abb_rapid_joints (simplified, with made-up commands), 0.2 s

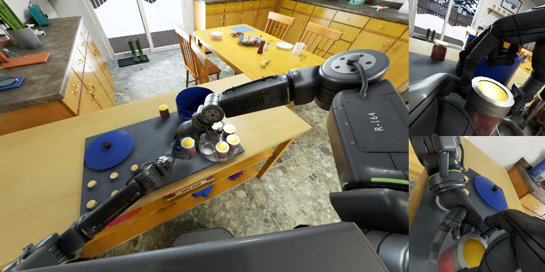R joints 102 27 -119 106 99 -29 -7, 457 17 127, 0 -2 -100, 19 98 -2, 48, tips 15 9 105, 20 70 105, 5 70 105, -8 36 47, -18 35 43. L joints 12 37 -49 122 -4 -38 113, 455 16 83, 26 -85 -45, -96 -29 0, 62, tips 13 -2 105, 20 -77 106, 6 -77 106, -8 -33 54, -18 -32 48. Torso joints 720. Base. Camera 128 -8 583, 62 -8 -78, -12 -99 0
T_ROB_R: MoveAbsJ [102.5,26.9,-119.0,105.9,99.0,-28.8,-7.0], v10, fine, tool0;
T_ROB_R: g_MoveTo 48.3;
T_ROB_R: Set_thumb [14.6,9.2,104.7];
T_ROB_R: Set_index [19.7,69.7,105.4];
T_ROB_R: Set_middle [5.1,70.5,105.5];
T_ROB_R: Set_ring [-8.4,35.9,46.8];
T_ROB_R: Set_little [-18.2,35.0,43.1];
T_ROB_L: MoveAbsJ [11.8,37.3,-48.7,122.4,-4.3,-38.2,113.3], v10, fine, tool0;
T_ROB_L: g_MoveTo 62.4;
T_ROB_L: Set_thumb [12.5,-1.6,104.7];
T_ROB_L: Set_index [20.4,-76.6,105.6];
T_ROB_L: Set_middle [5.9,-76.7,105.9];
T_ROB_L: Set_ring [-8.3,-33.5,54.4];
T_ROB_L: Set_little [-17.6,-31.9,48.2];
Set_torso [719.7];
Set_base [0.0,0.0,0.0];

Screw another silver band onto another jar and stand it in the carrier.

T_ROB_R: MoveAbsJ [89.1,26.4,-101.9,92.7,119.1,-53.3,-56.4], v400, fine, tool0;
T_ROB_R: g_MoveTo 33.4;
T_ROB_R: Set_thumb [15.5,47.2,93.7];
T_ROB_R: Set_index [17.8,50.7,102.3];
T_ROB_R: Set_middle [5.2,50.5,99.9];
T_ROB_R: Set_ring [-8.6,35.4,47.3];
T_ROB_R: Set_little [-17.9,35.0,43.2];
T_ROB_L: MoveAbsJ [32.3,48.4,-65.6,115.4,21.2,-19.2,102.7], v500, fine, tool0;
T_ROB_L: g_MoveTo 61.9;
T_ROB_L: Set_thumb [12.6,-2.2,104.7];
T_ROB_L: Set_index [20.3,-76.0,105.5];
T_ROB_L: Set_middle [5.9,-76.5,105.8];
T_ROB_L: Set_ring [-8.4,-33.6,54.6];
T_ROB_L: Set_little [-17.2,-31.8,48.4];
Set_base [0.0,-0.1,0.0];
